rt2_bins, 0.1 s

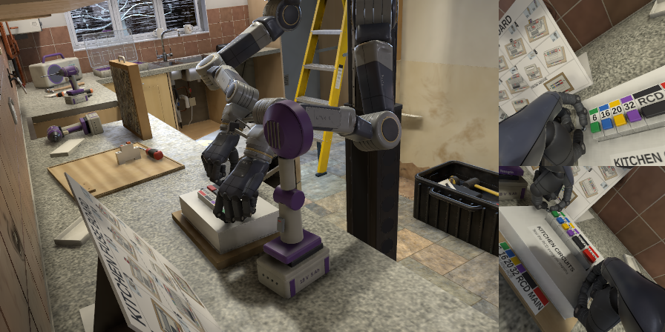R 501 125 971, 1 1 -100, 93 36 1, 0, tips 18 41 104, 19 53 104, 7 43 70, -10 41 62, -22 40 56. L 563 322 976, 0 0 -100, -96 -28 0, 0, tips 11 -41 106, 25 -55 108, 6 -44 74, -10 -42 66, -22 -40 59. Base. Camera 868 1016 1402, -41 -83 -37, -87 48 -10

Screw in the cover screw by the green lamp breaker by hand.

0 128 128 128 128 128 128 254 128 128 128 128 128 128 128 128 128 128 128 128 128 128 128 128 128 128 128 128 128 255 127 129 129 129 127 129 128 128 128 128 128 128 128 128 128 128 128 128
